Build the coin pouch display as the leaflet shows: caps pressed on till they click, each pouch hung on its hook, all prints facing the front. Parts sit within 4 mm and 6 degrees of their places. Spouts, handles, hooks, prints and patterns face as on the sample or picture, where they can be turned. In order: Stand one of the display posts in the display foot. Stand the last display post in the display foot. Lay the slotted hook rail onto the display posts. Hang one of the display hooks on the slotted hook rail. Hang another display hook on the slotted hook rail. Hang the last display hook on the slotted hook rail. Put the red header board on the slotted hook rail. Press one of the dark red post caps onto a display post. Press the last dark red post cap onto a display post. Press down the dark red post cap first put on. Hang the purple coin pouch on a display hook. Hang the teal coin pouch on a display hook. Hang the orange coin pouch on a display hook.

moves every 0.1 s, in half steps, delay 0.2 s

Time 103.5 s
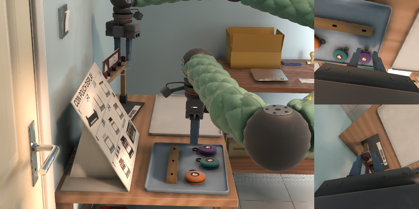C519 R472618693500600500592500460029e581559763 L528649588499600500514501599035e559593465

R502490500
R504478500e479500477
R508460498e483492479
R516444495e487486481
R525426489500496500500
R533414478500494500500
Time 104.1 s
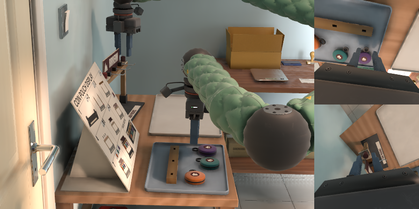C519 R473611693500600500592500460029e582555763 L528649588499600500514501599035e559593465

R532412460500492500500
R527416442500492500500
R516428423500492500500
R505442414500492500500e448478429
R495462404500492500500e439484417
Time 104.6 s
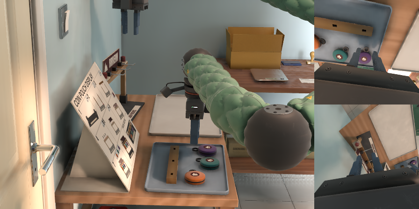C519 R479590681499600500594500466029e582546759 L528649588499600500514501599035e559593465

R486478399500494500500e435492411
R478500397500494500500
R470518401500492500500
R465538410500492500500
R462552422500492500500
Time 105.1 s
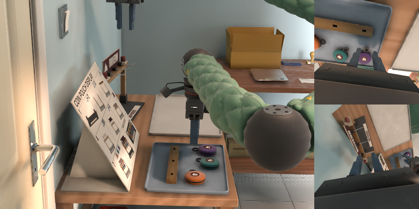C519 R474586656500600500596500472029e570542741 L528649588499600500514500599035e559593465

R460568438500492500500
R461576452498492502500
R468574472498494502500
R475564485
R484548495500498500500
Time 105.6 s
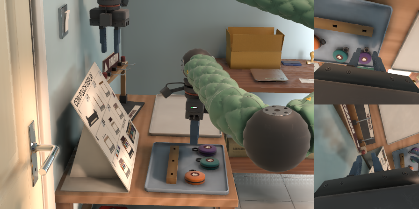C519 R464603641500600500598500479029e559550728 L528649588499600500514500599035e559593466

R490530499e476534465
R496514500e482522471
hold
hold
hold
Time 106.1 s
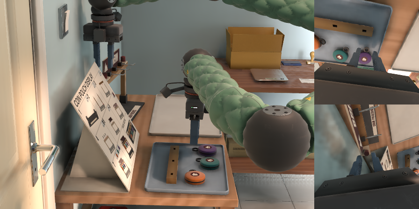C519 R461610640500600500598500480029e557553725 L528649588499600500514500599035e559593465

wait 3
R504498502
hold
R502500504
hold
R502500502
hold
R504504502
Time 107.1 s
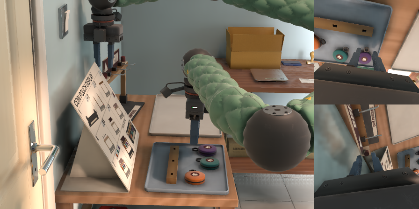C519 R461610640500600500598500479029e557553725 L528649588499600500514500599035e559593465

R502512502
R502526502500498502500
R502532502
R502530502
R502522502
hold
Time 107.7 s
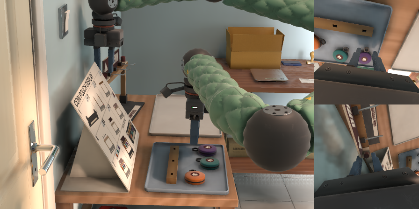C519 R461616640499600500598501480029e557556726 L528649588499600500514500599035e559593465

hold
R502500502
R502500502500500500471
hold
hold
hold
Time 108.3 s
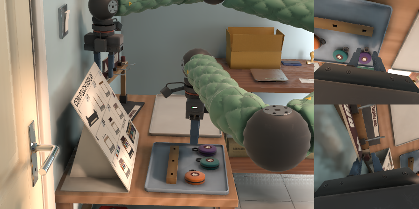C519 R461618640500600500598501480029e557557726 L528649588499600500514500599035e559593465

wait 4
R502498502
R502496502
hold
hold
hold
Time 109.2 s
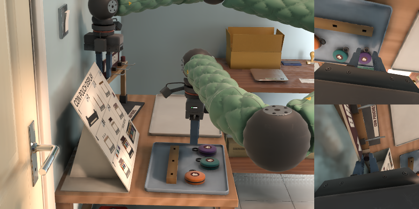C519 R461618640500600500598500480016e557556726 L528649588499600500514500599035e559593465

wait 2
R502494502
R502490502
R504486500
R504486500
hold
R502494502
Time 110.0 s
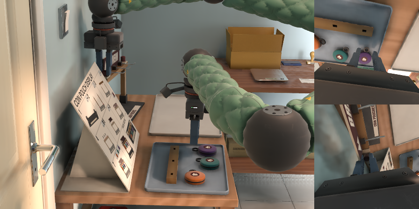C519 R461616640499600500598501480016e557555726 L528649588499600500514500599035e559593465

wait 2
R502494500
R502490500
R502488502
R502488502
R502498502
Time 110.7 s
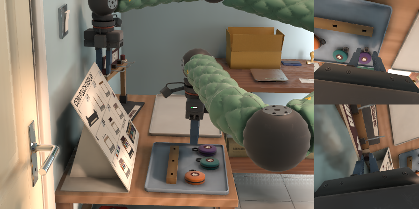C519 R461614640500600500598500480016e557555726 L528649588499600500514500599035e559593465

R502510500
R502518500
R504522502
R504522502
R502520502
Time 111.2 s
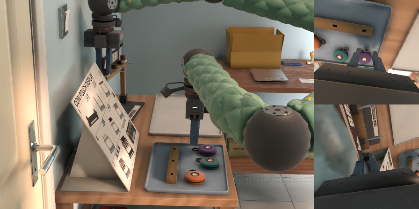C519 R460616640500600500598500480016e557556726 L528649588499600500514500599035e559593465

R502514502
hold
hold
hold
R502506502
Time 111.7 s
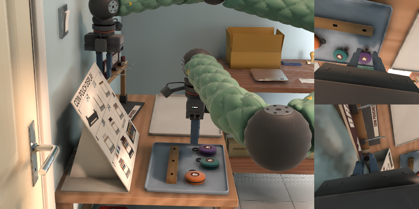C519 R461618640499600500598501480016e557557726 L528649588499600500514500599035e559593465

R502502502500500500513
hold
R504500502
hold
hold
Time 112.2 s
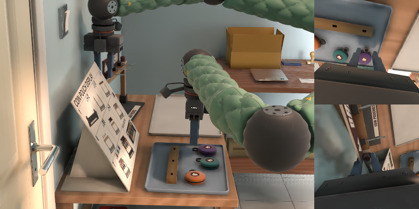C519 R460619640500600500598500480029e557557726 L528649588499600500514500599035e559593465

hold
R502500500
hold
hold
R502488502 L502506502
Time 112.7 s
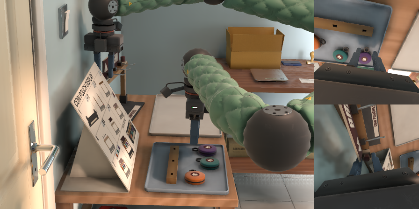C519 R461618640499600500598501480029e557557726 L528649588499600500514500599035e559593465

R502474502 L502514502
R504452504 L502526502
R504434506 L502534502
R507414518e497478478 L504532504500500498500
R512402531 L504524504500500498479
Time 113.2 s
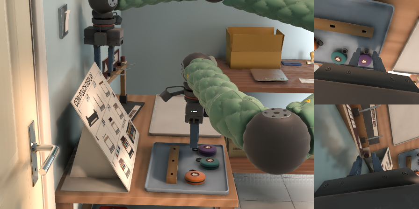C519 R461609640499600500598501480029e558553726 L528654588499600500514500599035e559595465

R519400553
R524416569 L502502502
R529434587
R534450600500500500540
R536468606500500500540e529508554
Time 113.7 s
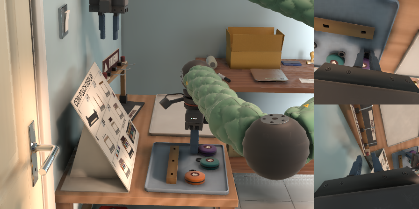C519 R465587654499600500598501480029e566543735 L528657588500600500514500599017e559597466

R536482608500500498540e531512554 L502500502500500500495
R538494610500500498540
R538502612500500500540
R538510610500500500536
R538518612
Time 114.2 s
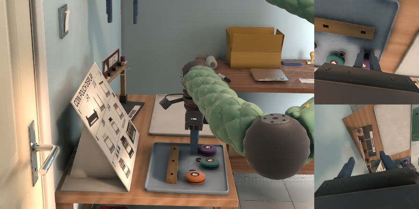C519 R474583681499600500598501481096e580544755 L528657588500600500514500599017e559597466

R538524608e535532550
R536528606e535532546
R536530602e532536542
R536538602e532540540
R534542598e530540536
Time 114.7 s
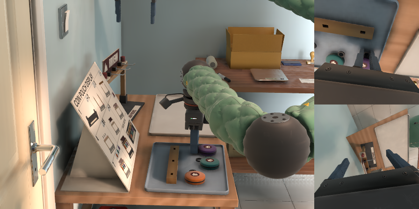C519 R484589710499600500598501481110e596550773 L528657588500600500514500599017e559597466

R531546594e528540532
R529548585e524536527
R526546565e509534516
R516538541
R509530520
